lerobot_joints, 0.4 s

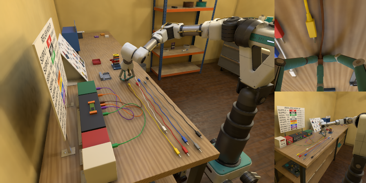R joints 77 62 -89 100 58 -99 76, 561 -530 16, -4 -50 -86, 81 -52 26, 13, tips 0 -12 199, 11 7 199, -11 6 199. Torso joints 317. Base. Camera 836 505 567, -28 -80 -53, -94 33 0
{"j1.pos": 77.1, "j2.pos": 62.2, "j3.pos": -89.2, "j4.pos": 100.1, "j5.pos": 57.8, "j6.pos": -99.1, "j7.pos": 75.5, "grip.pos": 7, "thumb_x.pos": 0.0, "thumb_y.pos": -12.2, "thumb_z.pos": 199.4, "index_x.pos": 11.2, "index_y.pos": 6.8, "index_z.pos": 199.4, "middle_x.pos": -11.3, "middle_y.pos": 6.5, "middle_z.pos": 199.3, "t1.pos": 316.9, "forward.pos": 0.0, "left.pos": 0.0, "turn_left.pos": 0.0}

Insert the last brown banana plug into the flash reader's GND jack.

{"j1.pos": 79.1, "j2.pos": 63.4, "j3.pos": -88.3, "j4.pos": 102.7, "j5.pos": 57.9, "j6.pos": -101.2, "j7.pos": 72.0, "grip.pos": 0, "thumb_x.pos": 0.0, "thumb_y.pos": -5.5, "thumb_z.pos": 197.6, "index_x.pos": 2.1, "index_y.pos": 0.1, "index_z.pos": 196.2, "middle_x.pos": -2.9, "middle_y.pos": 1.6, "middle_z.pos": 196.5, "t1.pos": 316.9, "forward.pos": 0.1, "left.pos": 0.0, "turn_left.pos": 0.0}
